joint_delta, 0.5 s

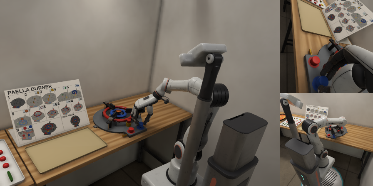R joints 16 -18 130 20 73 -111, 429 32 62, 1 -2 -100, 55 84 -1, 25, tips 21 43 176, 34 89 178, 9 89 178, -14 61 79, -31 59 72. Torso joints 301. Base. Camera -480 796 760, 72 -57 -39, -58 -81 12

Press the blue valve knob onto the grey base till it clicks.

R501500511510487493485t502519495i498490497m500490497r500500500l501500500 B500500500
